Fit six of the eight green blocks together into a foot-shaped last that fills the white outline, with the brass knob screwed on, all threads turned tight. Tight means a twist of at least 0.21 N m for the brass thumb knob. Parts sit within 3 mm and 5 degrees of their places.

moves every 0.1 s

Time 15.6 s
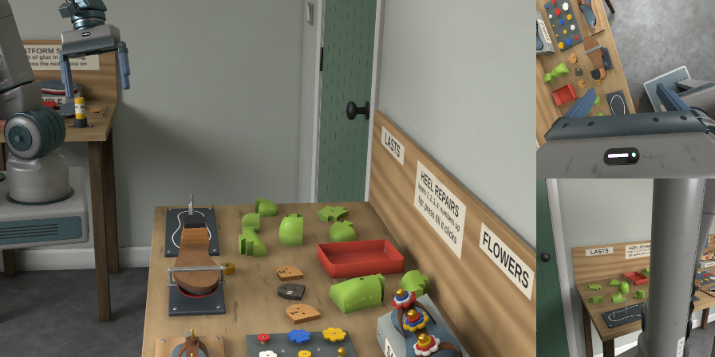C518 R411570625515593467402519511110e331517696

hold
B500500501
B499500505
B499500511
B498500518
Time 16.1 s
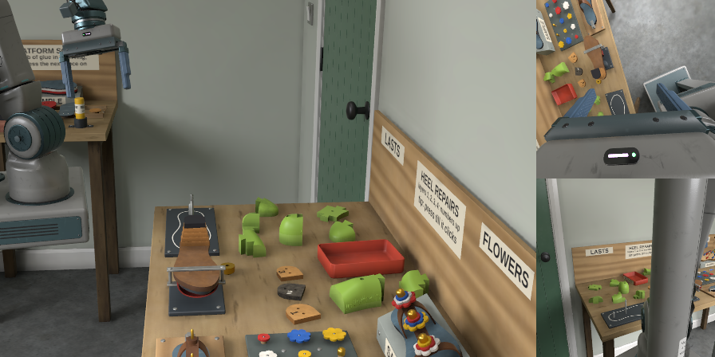C518 R411570626515593467402519510110e331517695

B498500523
B497500527
B497500532
B496500537
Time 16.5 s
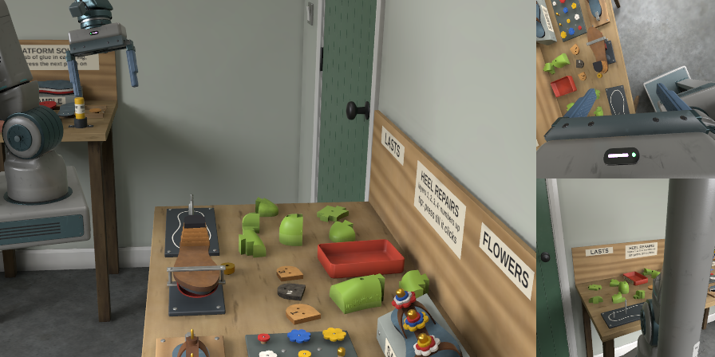C518 R414570631518593469402519502110e329517694

B496500542
R500500501 B495500546
B494500551
B494500555
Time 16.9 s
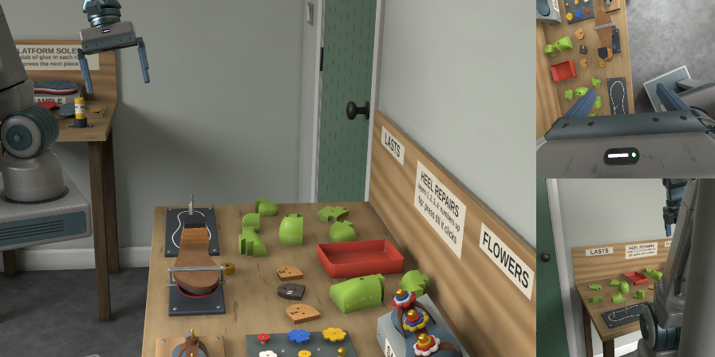C518 R419570641522593471403519489110e325517691

B494500560
R501500500 B494500563
B493500567
B492499571
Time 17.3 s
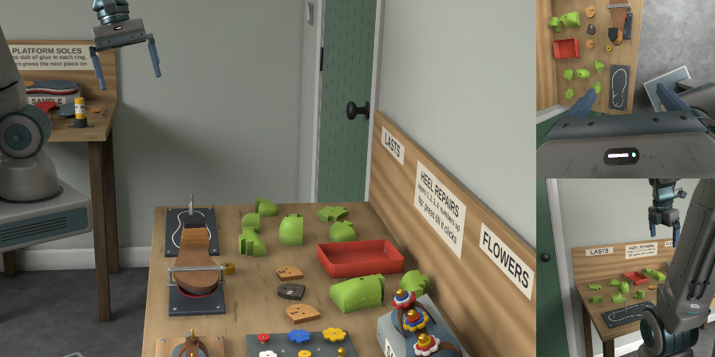C518 R423570655527593476406519471110e322517687

B492499575
B492499577
B492499579
B491499581
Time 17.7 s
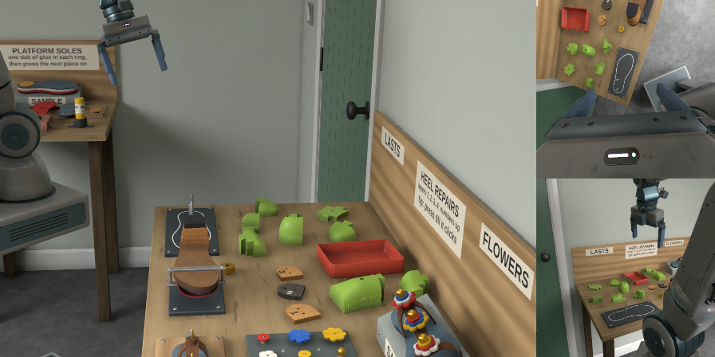C518 R425570673531593482415519451110e319517681

B491499583
B491499585
B491499587
B491499588
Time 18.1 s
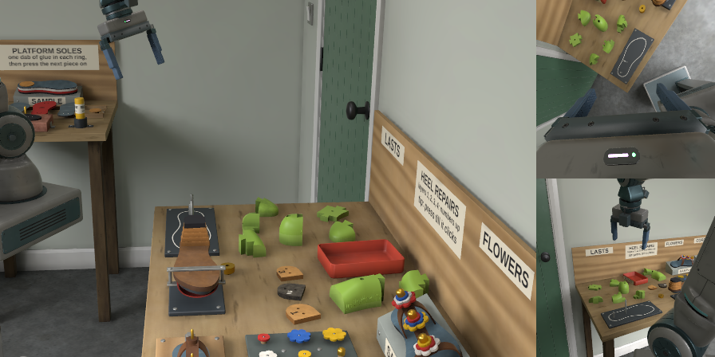C518 R422570692535593491430519431110e317517674

R500500500 B491499588
B491499588
B490499588
B490499588
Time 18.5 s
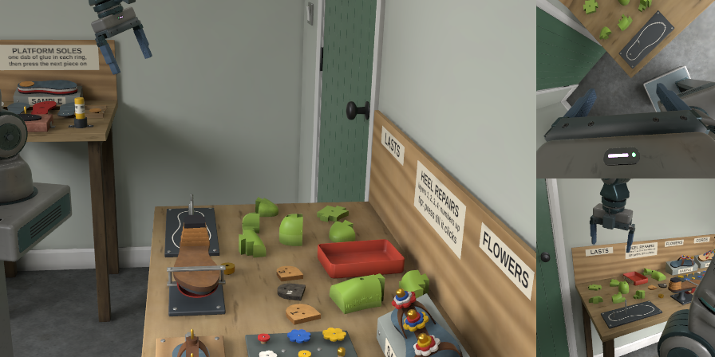C518 R414570711536593500451519415110e317517666

B491499587
B492499586
B491499584
B491499583
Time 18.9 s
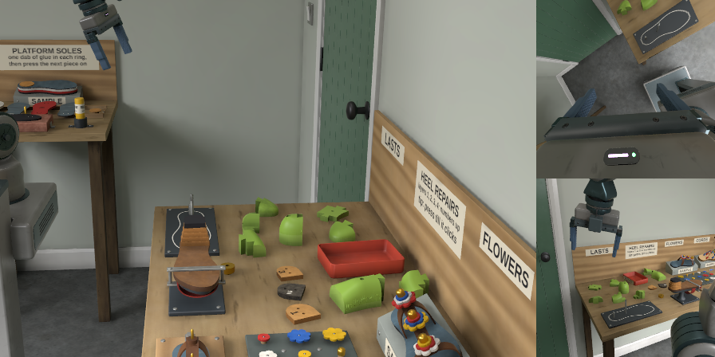C518 R401570727535593509474519405110e319517658

B491499581
B492499578
B492499575
B493499572
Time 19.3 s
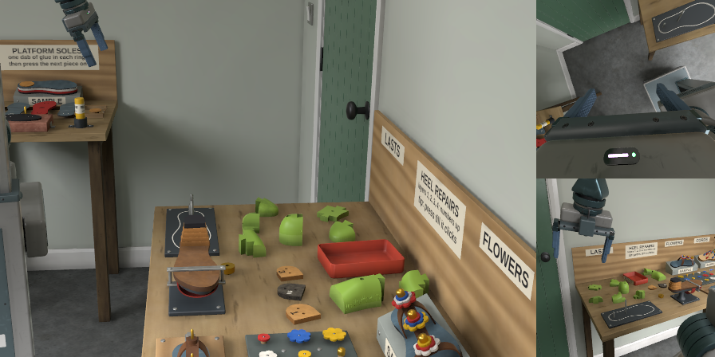C518 R386570737532593517497519402110e323517652

B493499570
B493499566
B493499562
B494499558
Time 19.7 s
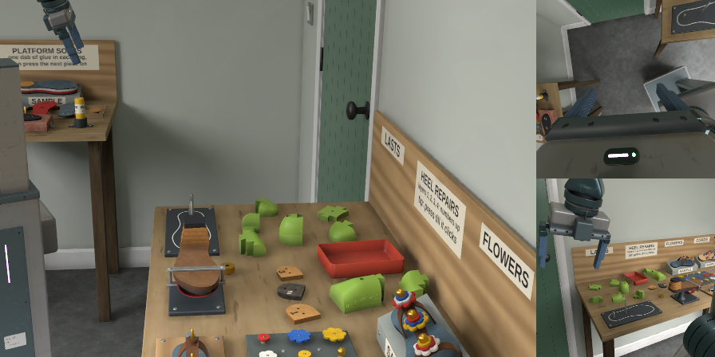C518 R372570744527593523517519403110e327517648

B495499554
B495499550
B495499546
B496499541
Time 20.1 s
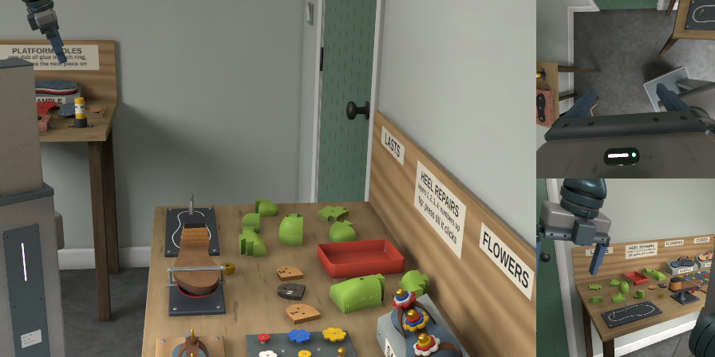C518 R360570747524593527531519407110e331517645

R501500500 B497499536
B497499531
B497499526
B498499521
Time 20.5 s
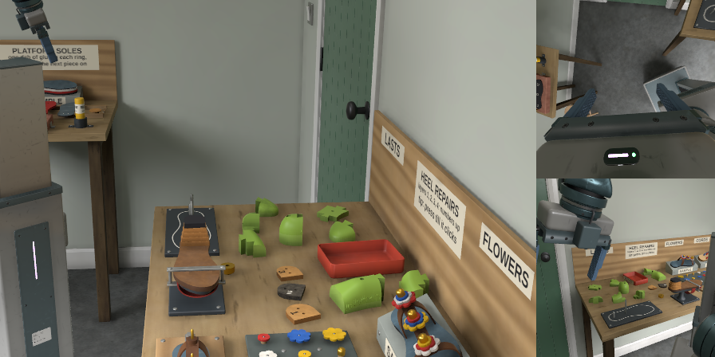C518 R353570748521593529540519410110e333517643

B499499515
R500500500 B499499510
B499499505
B497499499
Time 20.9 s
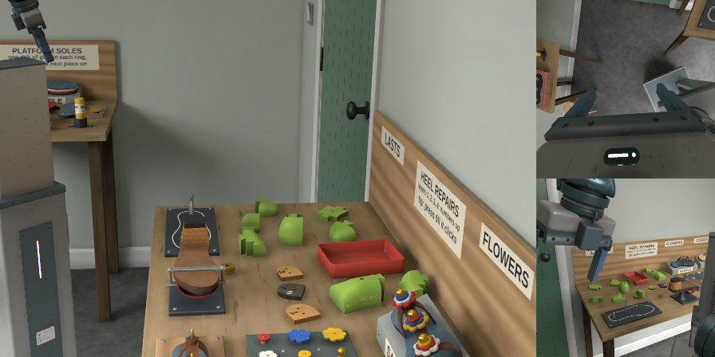C518 R351570748520593530543519412110e334517643

B490499492
B481500483
B471500471
B462501460
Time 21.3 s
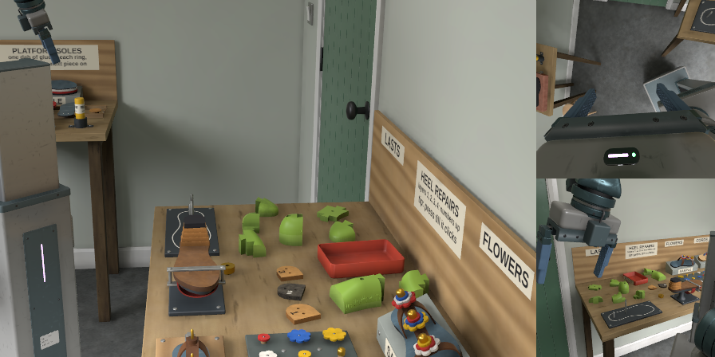C518 R358570742521593529541519411110e339517638

R501500500 B454502453
R502500499 B447503447
B442504444
B437504441
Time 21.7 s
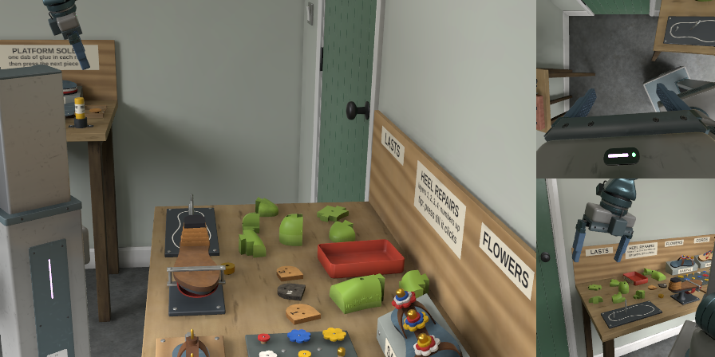C518 R385571723524593527529519406110e352517622

B433505440
B430505439
B430506439
B430506441
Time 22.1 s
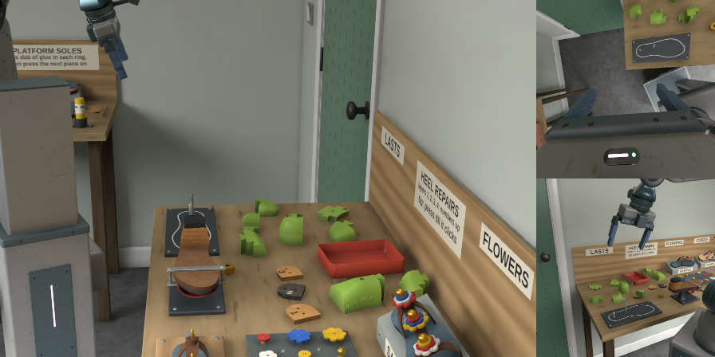C518 R415570692528593522512519403110e365517599

B432506444
B435505449
B439505453
B444504458
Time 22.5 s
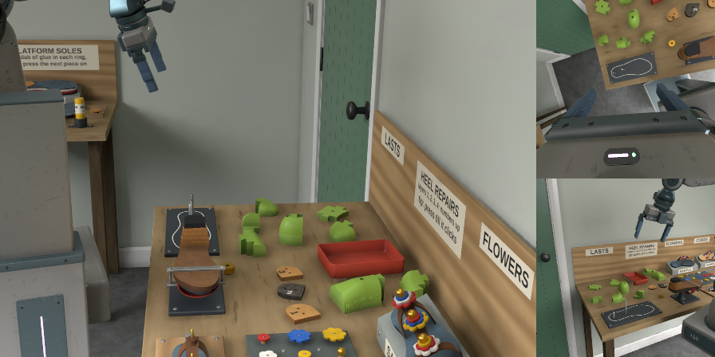C518 R439570658532593517495519402110e374517574

B451504464
B459503470
R499500502 B467503477
B475502485
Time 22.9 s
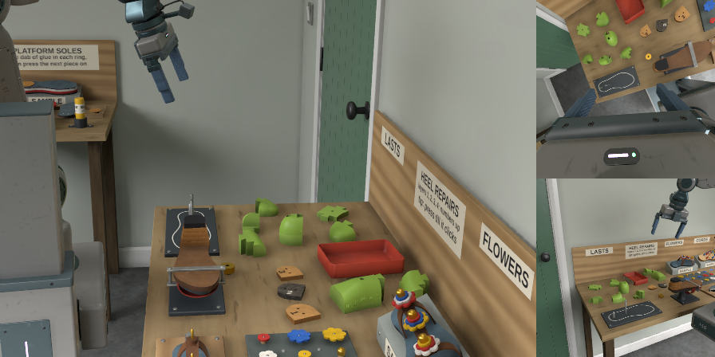C518 R451570633533593514485520403110e377517557

B484502493
B494502498
B500502490
B501502471
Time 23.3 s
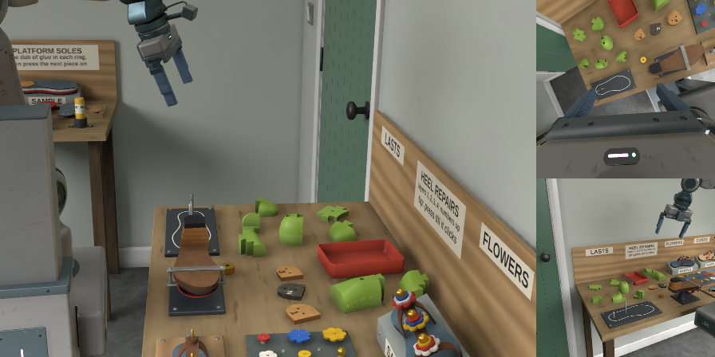C518 R453570629534593513483519403110e378517553

B500502450
B500502440
B500502444
R500500500 B500502457
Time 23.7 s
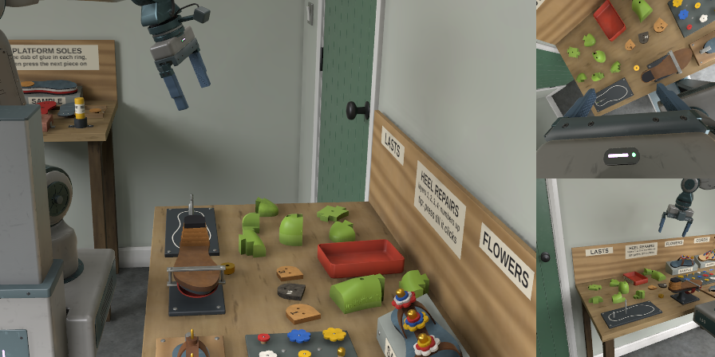C518 R462570618535593507468519407110e376517555

B500502477
hold
R499500501
hold
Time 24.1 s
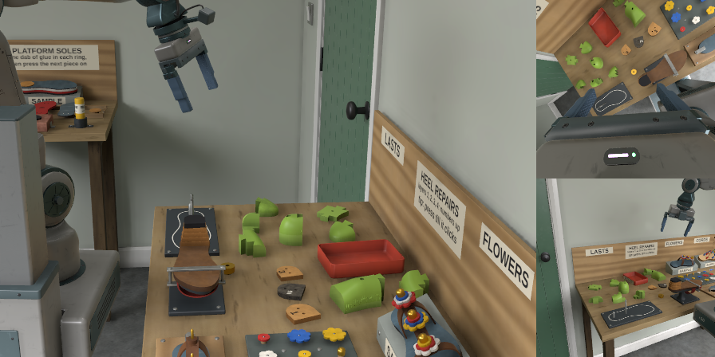C518 R464570615536593506465519409110e376517555

hold
hold
hold
B500500500
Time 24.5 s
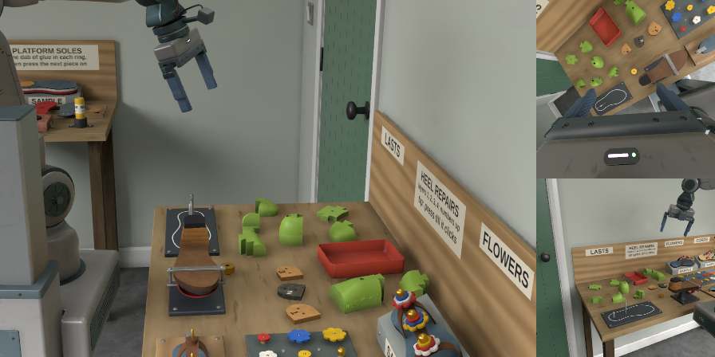C518 R464570615536593506465519408110e376517555

R501500501
R503499504500502500500
R506498507501503500500
R509497511501504500500
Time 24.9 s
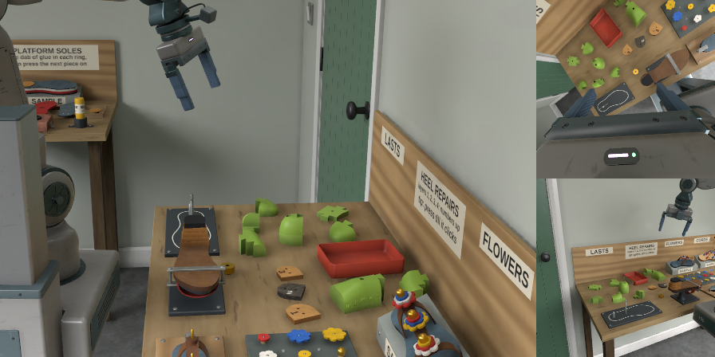C518 R466570617536593506462520410110e377517557

R511496514502506499500
R514496518502507499500
R517496522503509500500
R520497526503510500500
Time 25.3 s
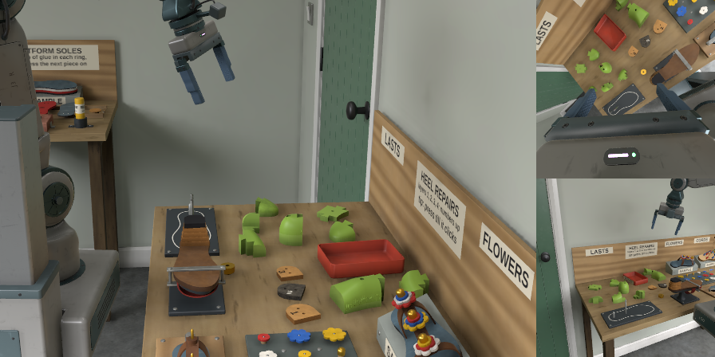C518 R472568625537593505452523416110e382515565

R522499529503511499500
R524500532504511499500
R527502535505512500500
R529506538506513500500
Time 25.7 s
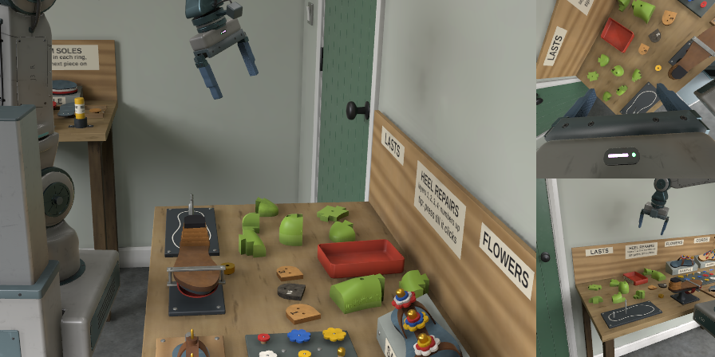C518 R483568639538593504438528427110e392513580

R531510541506514500500
R531514543507515501500
R532519544508515501500e536511538
R533523544508515502500e539514536
